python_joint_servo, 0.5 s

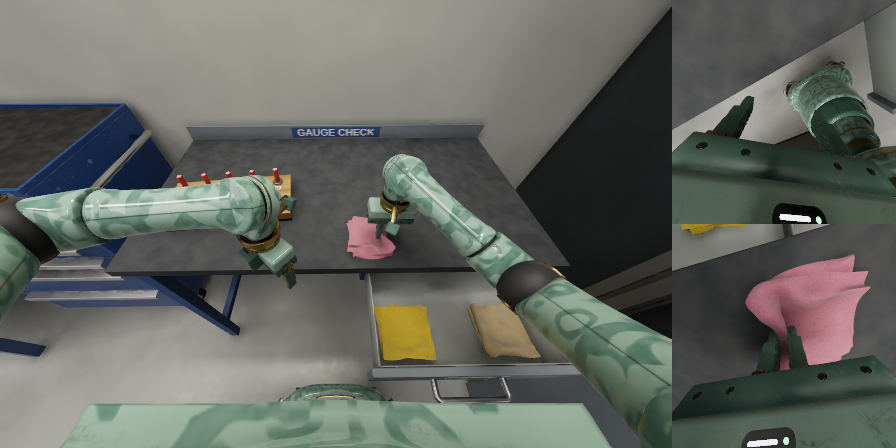R joints 51 18 -46 86 92 -130 -90, 514 -129 835, 0 5 -100, -1 100 5, 12. L joints 79 38 -87 124 109 -111 80, 372 128 897, -1 0 -100, -65 -76 0, 80. Torso joints 314. Base. Head 0 52. Camera 150 0 1343, 62 0 -79, 0 -100 0
right.servo_j([0.897, 0.319, -0.803, 1.504, 1.598, -2.267, -1.568])
right.gripper.move(0.012)
left.servo_j([1.383, 0.672, -1.518, 2.158, 1.905, -1.931, 1.398])
left.gripper.move(0.080)
torso.move(0.314)
base.move(0.000, 0.000, 0.000)
head.move(-0.001, 0.906)

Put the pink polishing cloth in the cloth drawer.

right.servo_j([0.894, 0.313, -0.803, 1.502, 1.592, -2.257, -1.572])
right.gripper.move(0.002)
left.servo_j([1.383, 0.672, -1.517, 2.158, 1.906, -1.931, 1.397])
